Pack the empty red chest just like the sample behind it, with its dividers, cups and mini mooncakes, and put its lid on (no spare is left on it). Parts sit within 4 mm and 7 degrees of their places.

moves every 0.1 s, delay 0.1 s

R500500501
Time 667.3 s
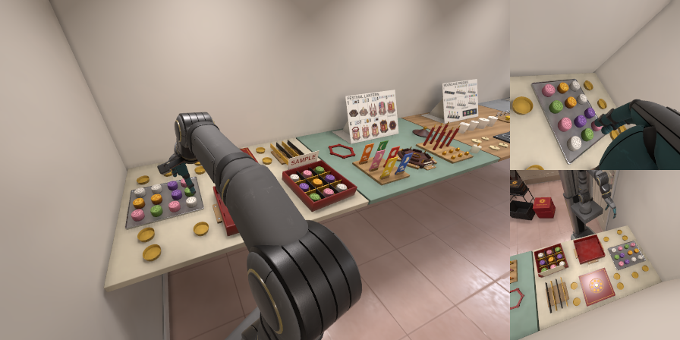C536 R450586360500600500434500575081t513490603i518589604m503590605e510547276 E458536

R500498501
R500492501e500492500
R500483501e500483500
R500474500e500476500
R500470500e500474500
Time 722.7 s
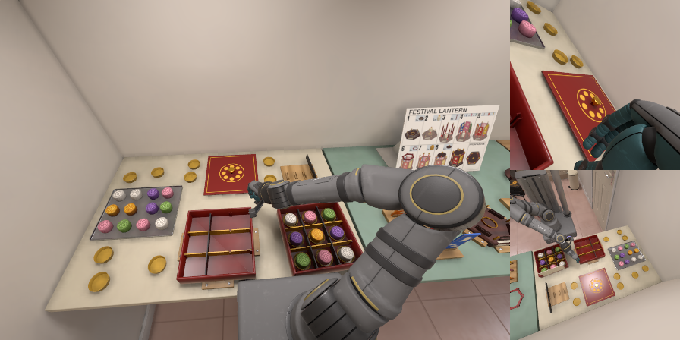C547 R501650359494599511461488591014t513526604i518552605m504553605e569561294 E495548

R529500522500524499500
R528500522500524499500
R529500522500524499500
R529500522500524500500
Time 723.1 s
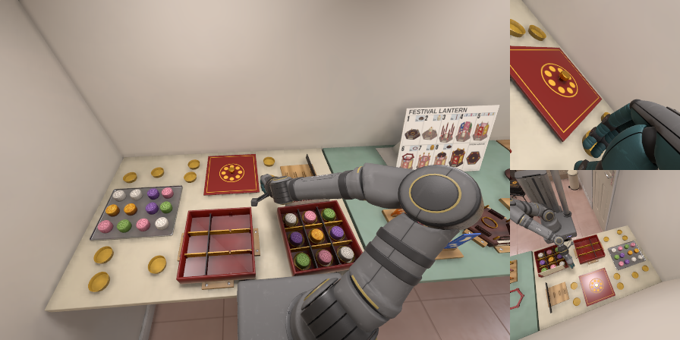C547 R510650365497599512485488598014t513526604i518552605m504553605e569562295 E495548

R529500522500523500500
R528501522500523500500
R529501523500524499500
R528501523501524499500
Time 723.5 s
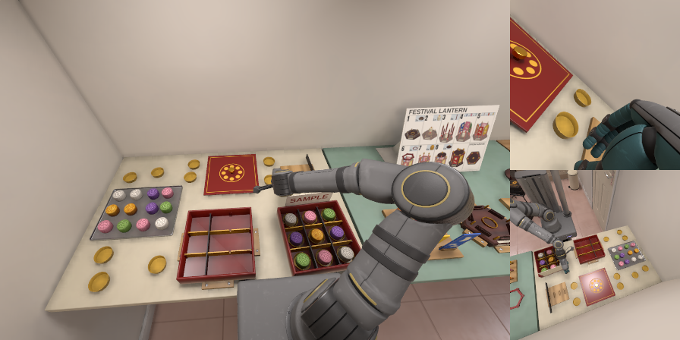C547 R520651372500599512513489599014t513526604i518552605m504553605e568563298 E495548

R529502522501524499500
R529502522500524500500
R529502522500524500500
R529502522500524499500
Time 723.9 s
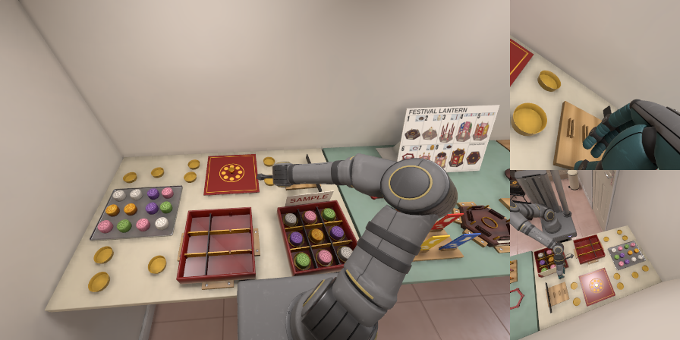C547 R530651380504599511540488591014t513526604i518552605m504553605e566565303 E495548

R528503522500523499500
R529503522500523499500
R529504522500523500500
R529504522500524500500e496521519
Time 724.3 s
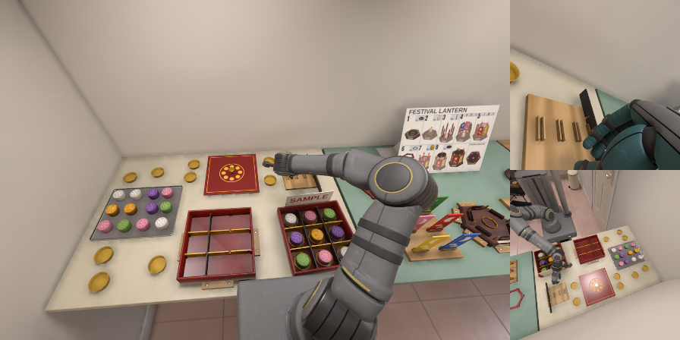C547 R541652388508599509566488574014t513526604i518552605m504553605e564571310 E495548

R529505522500524500500
R529505523500524499500
R528506523501523499500
R528507523501523499500
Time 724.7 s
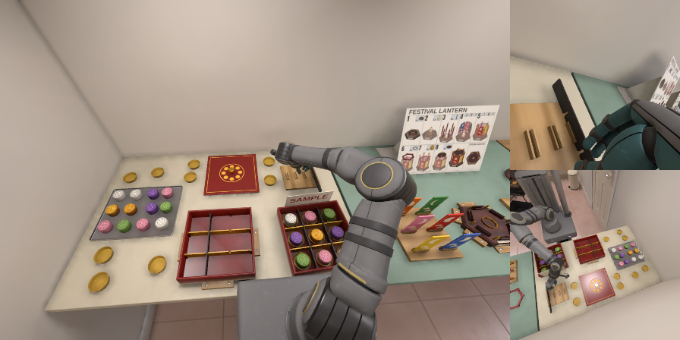C547 R551654396510599506584488552014t513526604i518552605m504553605e562579317 E495548

R529508522501523499500
R529510522500524500500
R528513521500523500500
R524517518500520500500
